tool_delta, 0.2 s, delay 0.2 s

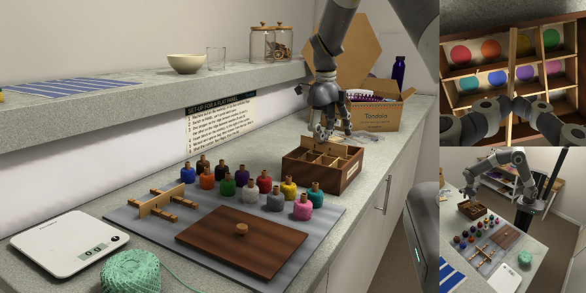R 321 305 1014, 8 100 6, 75 -10 66, 0, tips 0 -13 175, 30 95 176, 0 8 177, -30 95 176. Base. Camera 442, 0 31 95, 100 1 0

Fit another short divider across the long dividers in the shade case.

R496509500499501497500t500508497i500500500m500488494r500500500 B500500500
